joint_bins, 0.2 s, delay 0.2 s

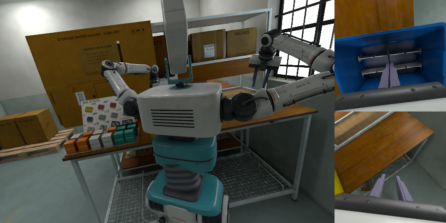R joints 145 73 -106 115 106 -94 57, 425 -328 1209, 45 9 -89, -20 -96 -20, 38. L joints -28 134 32 103 -53 79 -26, 428 311 1097, 0 0 -100, -85 -53 0, 2. Torso joints 386. Base. Camera -562 -224 1430, 85 41 -33, 38 -91 -14

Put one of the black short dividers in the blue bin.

128 128 128 128 128 128 128 75 126 129 127 130 126 125 128 5 128 128 128 128
